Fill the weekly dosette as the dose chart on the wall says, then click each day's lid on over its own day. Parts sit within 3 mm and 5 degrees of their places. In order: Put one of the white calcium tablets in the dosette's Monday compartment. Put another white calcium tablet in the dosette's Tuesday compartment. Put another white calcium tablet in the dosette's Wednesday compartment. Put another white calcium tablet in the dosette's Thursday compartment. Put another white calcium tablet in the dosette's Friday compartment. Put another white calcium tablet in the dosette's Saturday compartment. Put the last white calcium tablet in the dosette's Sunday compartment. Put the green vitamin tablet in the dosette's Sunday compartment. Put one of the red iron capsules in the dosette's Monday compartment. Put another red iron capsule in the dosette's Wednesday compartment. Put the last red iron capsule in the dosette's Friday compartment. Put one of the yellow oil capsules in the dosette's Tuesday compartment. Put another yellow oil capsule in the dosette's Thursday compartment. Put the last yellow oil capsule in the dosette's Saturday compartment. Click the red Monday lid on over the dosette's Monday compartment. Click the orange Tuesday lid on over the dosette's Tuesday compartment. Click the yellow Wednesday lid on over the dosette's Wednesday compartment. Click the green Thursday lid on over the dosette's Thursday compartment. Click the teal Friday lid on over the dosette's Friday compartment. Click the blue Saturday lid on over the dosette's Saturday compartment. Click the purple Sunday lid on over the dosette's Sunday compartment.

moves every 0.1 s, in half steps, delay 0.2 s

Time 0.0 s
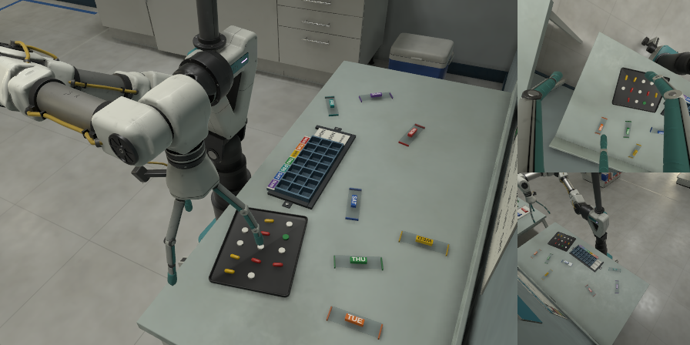C542 R464656375500600500555500584175t500404700i583548700m417548700e386588419

R500498504
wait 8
R501498506500498500500
R507504514500490500500t500506500i495497500m505497500
R517514530500480500500t500512500i490494500m510494500
R527526546500468500500t500512500i490494500m510494500
R535534561500460500500t500511500i491495500m509495500
R534532558500462500500t500511500i490495500m510495500
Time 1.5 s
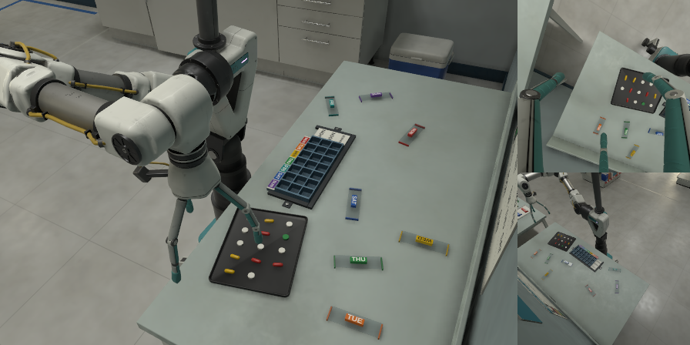C542 R465657377500600500552500586165t500411700i577544700m423544700e386588418

R526526548500470500500t500511500i491495500m509495500
R517514530498480499500t500511500i491495500m509495500
Rt500511500i491494500m509494500
Rt500511500i491494500m509494500
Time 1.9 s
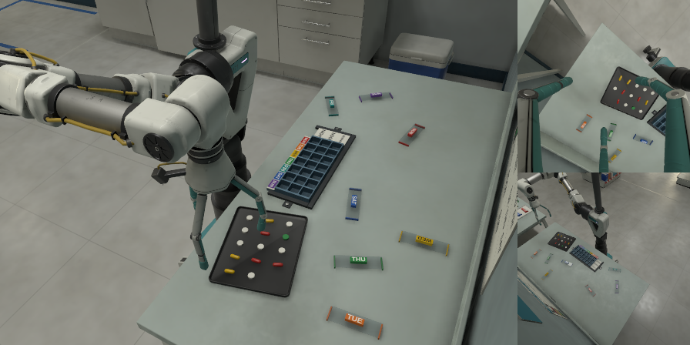C542 R470662385499600500534500594135t500427700i564537700m436537700e387590416

Rt500511500i490494500m510494500
Rt500511500i490495500m510495500
Rt500511500i490495500m510495500
Rt500512500i490494500m510494500
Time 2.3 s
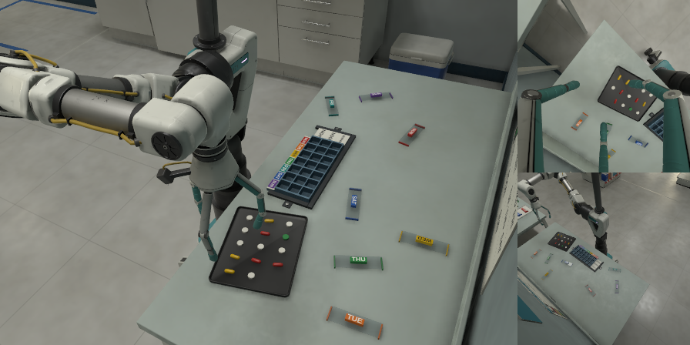C542 R471663386500600500530500596107t500441700i553530700m447530700e387591416

Rt500512492i490494498m510494498
R500496504t500512480i490494487m510494487
R500494507t500512470i490494477m510494477
Rt500511478i490494472m510494472
